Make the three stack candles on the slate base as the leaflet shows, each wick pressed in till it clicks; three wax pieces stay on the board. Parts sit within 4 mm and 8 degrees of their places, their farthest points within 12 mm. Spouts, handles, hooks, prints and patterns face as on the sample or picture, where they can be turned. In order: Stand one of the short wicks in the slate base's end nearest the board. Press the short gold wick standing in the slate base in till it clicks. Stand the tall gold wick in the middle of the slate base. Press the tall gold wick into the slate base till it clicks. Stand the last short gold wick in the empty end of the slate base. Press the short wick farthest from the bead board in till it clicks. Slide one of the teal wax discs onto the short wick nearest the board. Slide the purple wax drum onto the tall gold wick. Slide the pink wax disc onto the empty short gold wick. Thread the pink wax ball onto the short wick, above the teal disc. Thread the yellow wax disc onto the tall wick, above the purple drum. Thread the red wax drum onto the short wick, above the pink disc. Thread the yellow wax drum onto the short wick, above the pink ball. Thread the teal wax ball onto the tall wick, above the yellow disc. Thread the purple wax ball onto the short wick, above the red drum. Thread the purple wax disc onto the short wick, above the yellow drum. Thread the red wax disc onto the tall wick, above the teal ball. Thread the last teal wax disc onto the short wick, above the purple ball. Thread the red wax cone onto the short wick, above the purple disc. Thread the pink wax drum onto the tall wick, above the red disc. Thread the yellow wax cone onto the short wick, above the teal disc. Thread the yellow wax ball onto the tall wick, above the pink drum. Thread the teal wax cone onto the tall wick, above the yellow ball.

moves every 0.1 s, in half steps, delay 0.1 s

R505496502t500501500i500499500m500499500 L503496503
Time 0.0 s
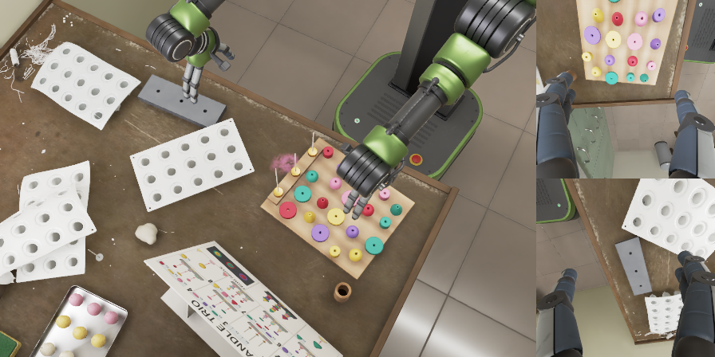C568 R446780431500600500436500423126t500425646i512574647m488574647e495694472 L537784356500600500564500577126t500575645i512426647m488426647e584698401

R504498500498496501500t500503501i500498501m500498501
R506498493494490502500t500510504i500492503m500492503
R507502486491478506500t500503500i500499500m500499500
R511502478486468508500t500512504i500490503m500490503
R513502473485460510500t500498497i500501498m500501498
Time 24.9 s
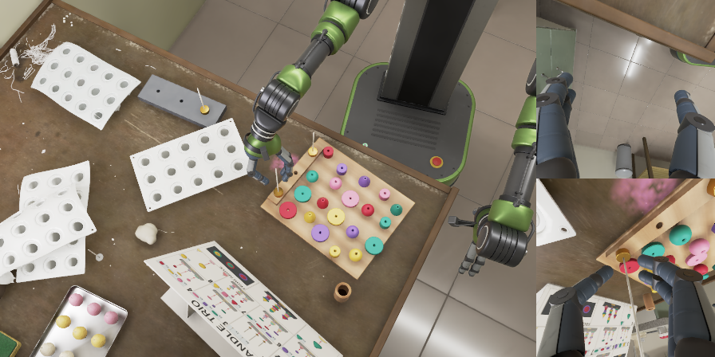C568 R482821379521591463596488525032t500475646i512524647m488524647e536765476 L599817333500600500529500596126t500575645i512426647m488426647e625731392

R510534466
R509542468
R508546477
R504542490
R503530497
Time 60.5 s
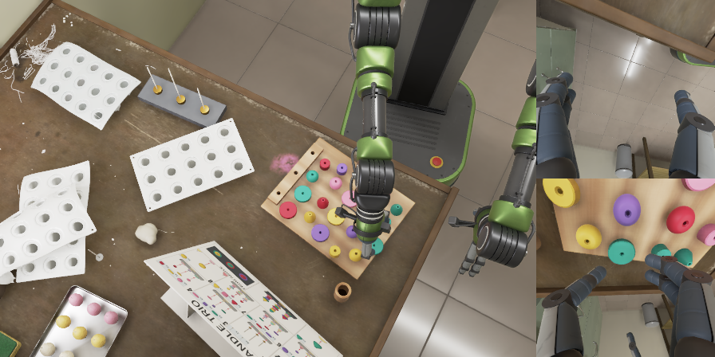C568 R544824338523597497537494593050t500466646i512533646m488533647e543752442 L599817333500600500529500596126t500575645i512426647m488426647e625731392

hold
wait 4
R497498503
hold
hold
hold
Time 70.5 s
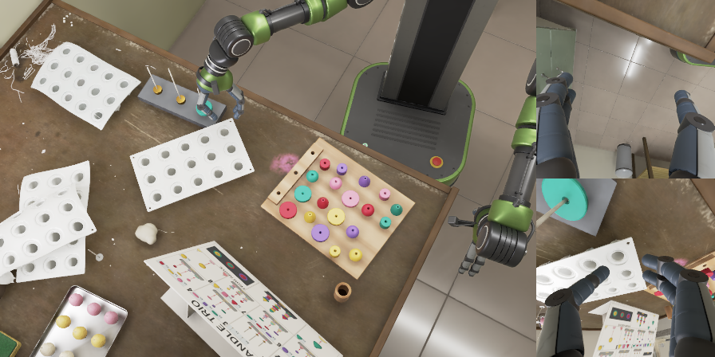C568 R455813421510594468598495517040t500471645i512528647m488529646e541766488 L599817333500600500529500596126t500575645i512426647m488426647e625731392

R632496443499484503500t500501500i500499500m500499500
R634506442499484503500t500503499i500497499m500498499
R634514442497484503500t500501500i500499500m500498500
R632522443497484503500t500503500i500497500
R633526445496482501500t500502500i500498500
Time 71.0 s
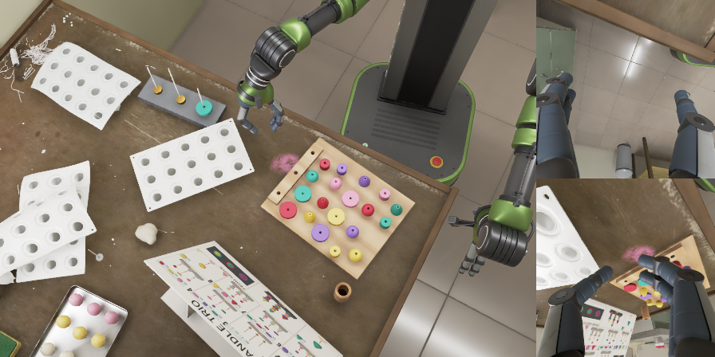C568 R478813411511594469596497527032t500475645i512524646m488525646e550767495 L599817333500600500529500596126t500575645i512426647m488426647e625731392

R631530445496482501500t500499500i500501500
R631530445496484501500i500501500
R631530445496484500500
R629528446496484500500
R624526450496486500500
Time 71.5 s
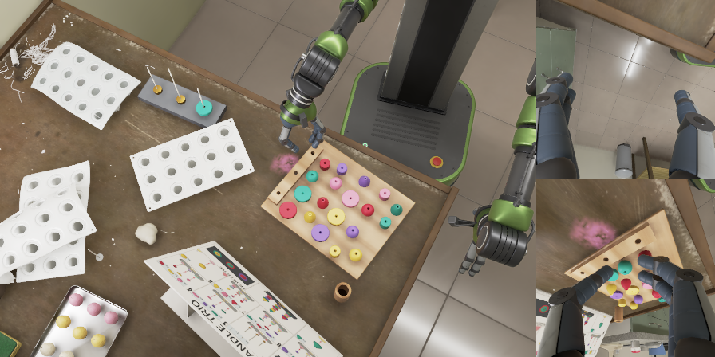C568 R507820399514594468592500538032t500475645i512524646m488524646e551766502 L599817333500600500529500596126t500575645i512426647m488426647e625731392

R607520461496488500500
R584514473
R552508484497494499500
R527504493
hold
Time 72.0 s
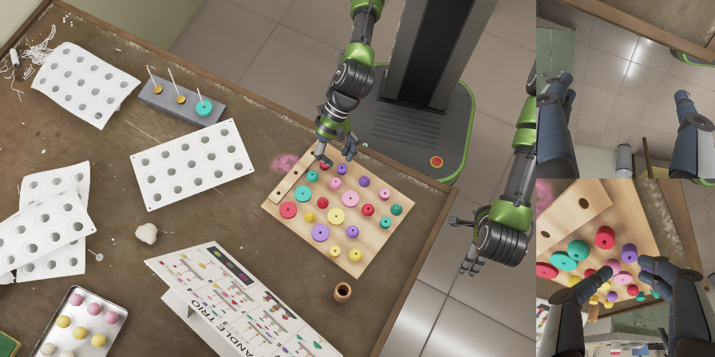C568 R525823392515593467590501544032t500475645i512524646m488524646e549766503 L599817333500600500529500596126t500575645i512426647m488426647e625731392

hold
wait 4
R498498501
hold
hold
hold
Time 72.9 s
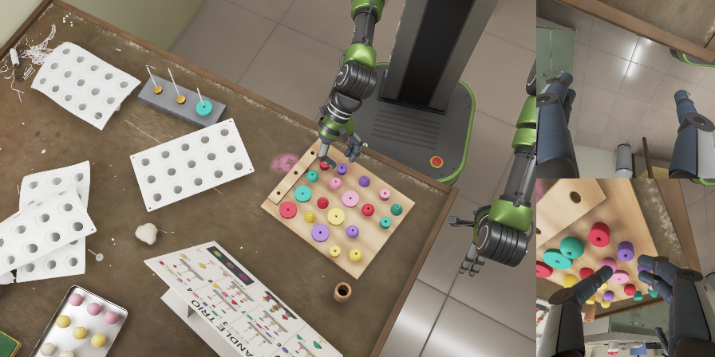C568 R525823392516593467589500545032t500475645i512524646m488524646e549766503 L599817333500600500529500596126t500575645i512426647m488426647e625731392

R502512499
R503524497502500499500
R504536494
R502540495
R503542497
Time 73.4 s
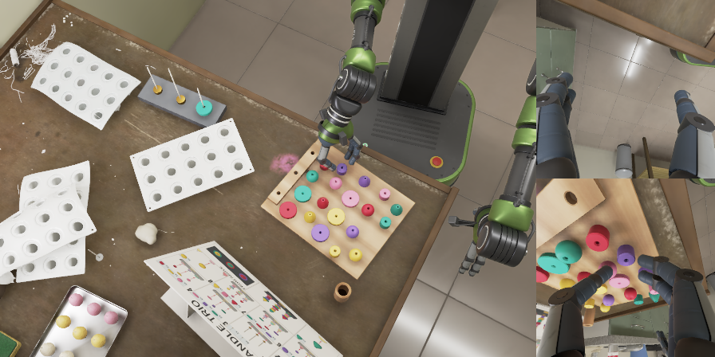C568 R526828391516593468589500545032t500475645i512524646m488524646e549766501 L599817333500600500529500596126t500575645i512426647m488426647e625731392

R502538499
R501526502
hold
hold
R501500502t500503500i500496500m500496500
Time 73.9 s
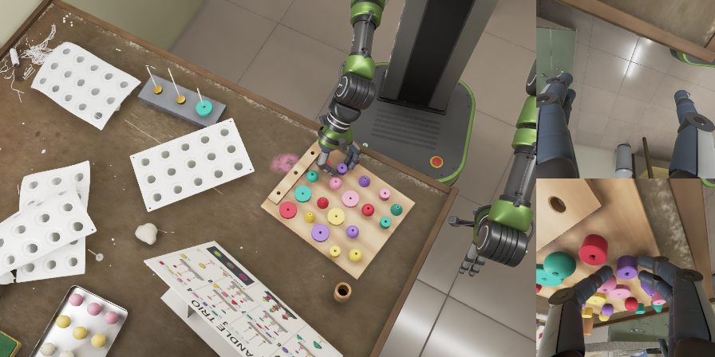C568 R526833391516593468589500545032t500475645i512524646m488524646e548766500 L599817333500600500529500596126t500575645i512426647m488426647e625731392

Rt500511500i500490500m500490500
Rt500503500i500498500m500498500
Rt500501500i500498500m500498500
Rt500501500i500499500
Rt500505499i500496499m500495499
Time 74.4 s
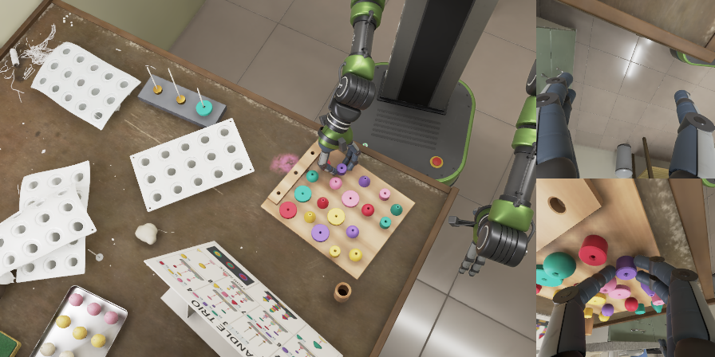C568 R526833391516593468589500545022t500479645i512518647m488519647e548766500 L599817333500600500529500596126t500575645i512426647m488426647e625731392

Rt500509497i500494498m500493498
Rt500509497i500493498m500492498
R501496502
R501480502
R495460504
R469444519500504500500
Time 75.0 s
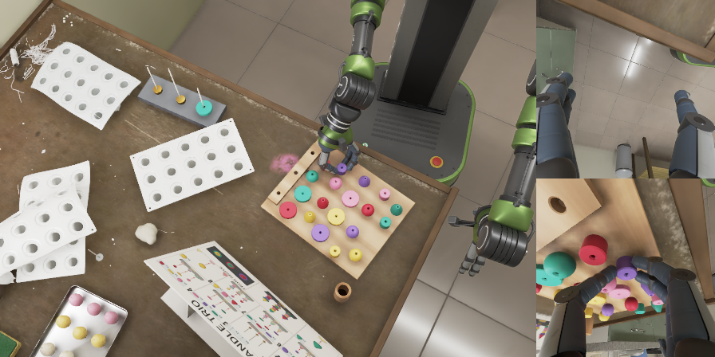C568 R526832391516593468589500545019t500481645i512517646m488519647e549766501 L599817333500600500529500596126t500575645i512426647m488426647e625731392

R439438535500510500500
R409440552500514500500
R391444561500516500500
R382448565501516502500
R378448566501516502500
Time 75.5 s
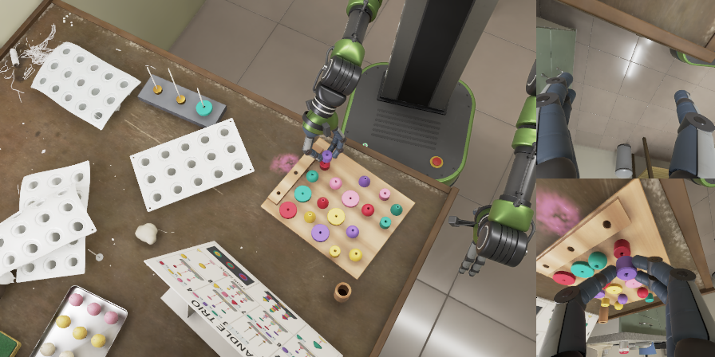C568 R511821398515593467592499538019t500481645i512517646m488519647e552766504 L599817333500600500529500596126t500575645i512426647m488426647e625731392

R378448566501516502500
R379450568500516500500
R379450568501518502500
R377450569501518502500
R379450568501518502500
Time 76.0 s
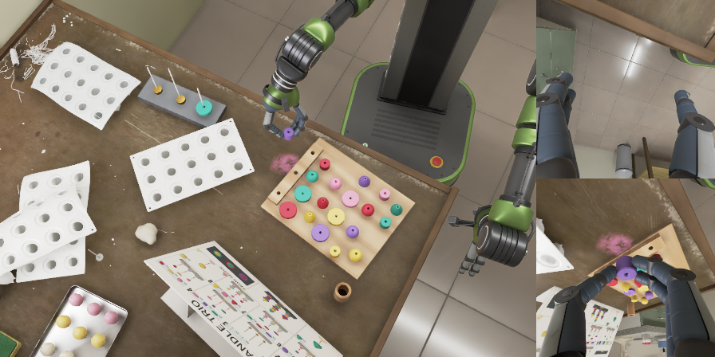C568 R487811411511593466596499528019t500481645i512517646m488519647e554766499 L599817333500600500529500596126t500575645i512426647m488426647e625731392

R377450569501516502500
R379450568500516500500
R379450568500516500500
R379450568501516502500
R379450568501518502500
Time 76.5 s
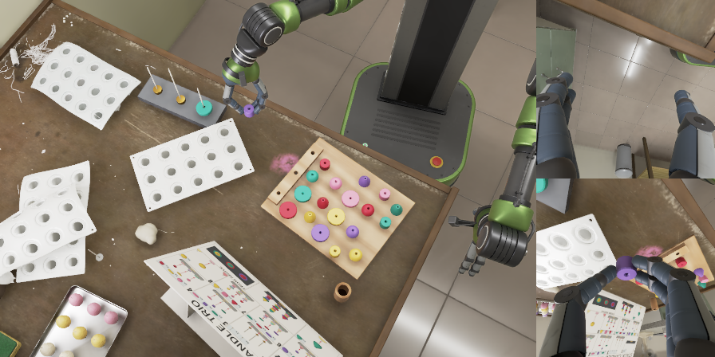C568 R464802422507593465598499518019t500481645i512517646m488519647e548767493 L599817333500600500529500596126t500575645i512426647m488426647e625731392

R379448568501518502500
R379448570500518500500
R377448571501516502500
R379450568501516502500
R380452567501516502500
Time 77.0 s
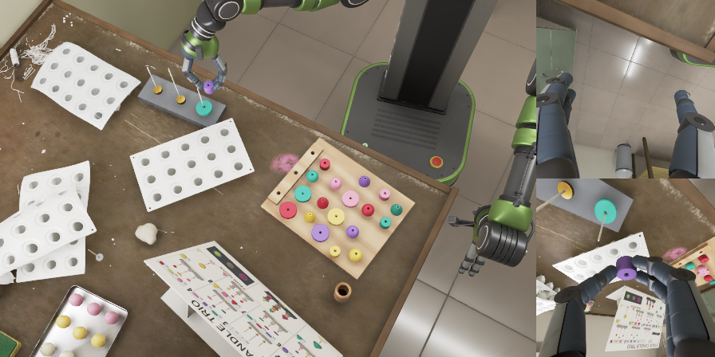C568 R437792436502593464600500505019t500481645i512517646m488519647e529765486 L599817333500600500529500596126t500575645i512426647m488426647e625731392

R386458565500516500500
R404472556500514500500
R428486542501512502500
R457496526
hold
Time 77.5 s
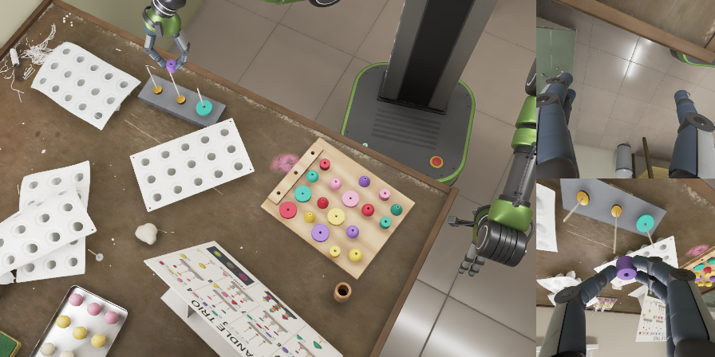C568 R417786447499593464600499495019t500481645i512517646m488519647e515761485 L599817333500600500529500596126t500575645i512426647m488426647e625731392

hold
hold
hold
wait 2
R504496500
hold
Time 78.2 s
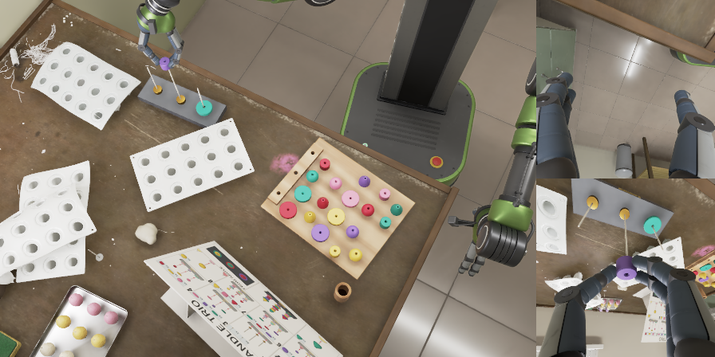C568 R415786448498593464600500494019t500481645i512517646m488519647e514760485 L599817333500600500529500596126t500575645i512426647m488426647e625731392

hold
hold
hold
R503508503501500497500
R506516504500500496500m500492497
R506524504
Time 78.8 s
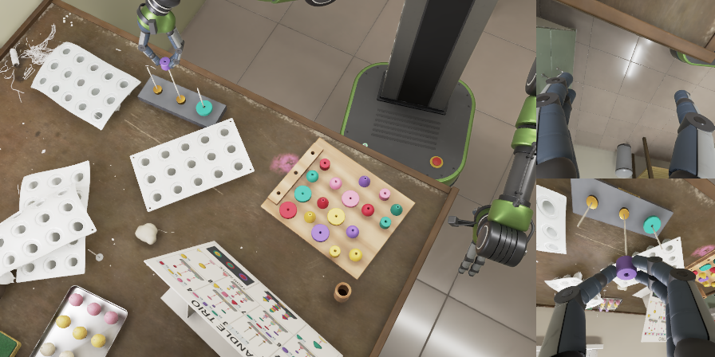C568 R415787448498593464600500494019t500481645i512517646m488519647e514760485 L599817333500600500529500596126t500575645i512426647m488426647e625731392

R503528503
R503542503
R503558503
R503580501
R503598501
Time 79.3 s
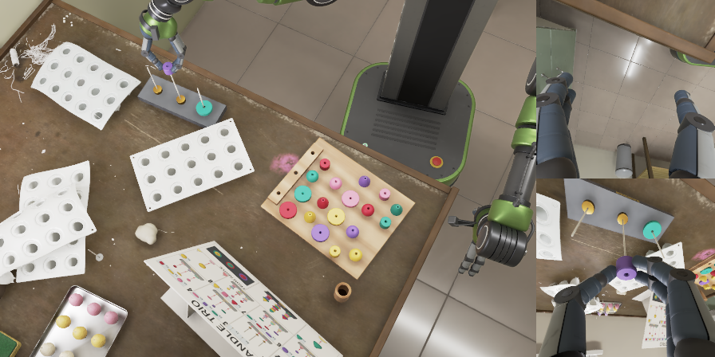C568 R415795448500593464600498494019t500481645i512516646m488518646e516761485 L599817333500600500529500596126t500575645i512426647m488426647e625731392

R503610501
R503612501
R503612501
R503606503
R503586503
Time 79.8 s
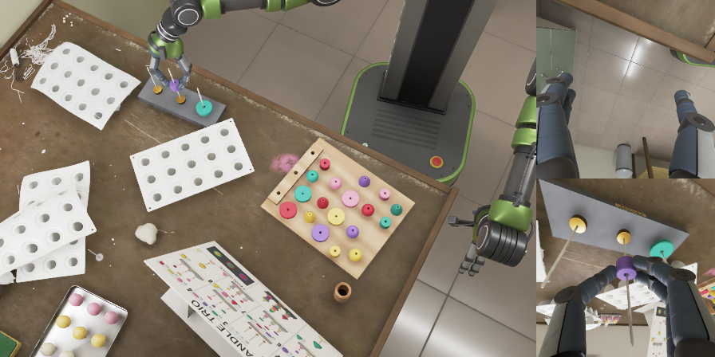C568 R415817448500593464600498495019t500481645i512516646m488518646e517762486 L599817333500600500529500596126t500575645i512426647m488426647e625731392

R503562501t500506498i500496498m500494498
R501534502t500502500i500499500m500498500
Rt500499500i500501500m500501500
Rt500498500i500502500m500502500
Rt500497500i500503500m500503500
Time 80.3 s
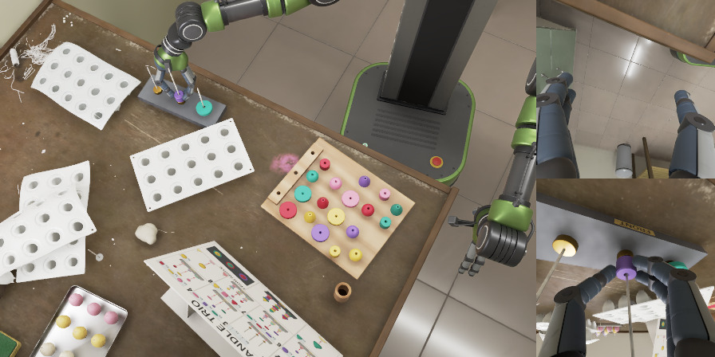C568 R415827448500593464600498494022t500480645i512518646m488520647e517761486 L599817333500600500529500596126t500575645i512426647m488426647e625731392

R503498501t500497500i500503500m500503500
Rt500498500i500504500
hold
Rt500499500
hold
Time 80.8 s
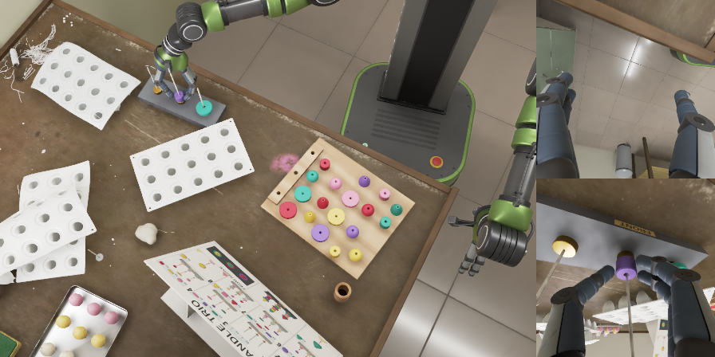C568 R415827448500593464600498494029t500476645i512523646m488523647e517761486 L599817333500600500529500596126t500575645i512426647m488426647e625731392

Ri500501500
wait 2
R503476501
R503452501
R503414501
R503384501500498500500
R503362501500496500500
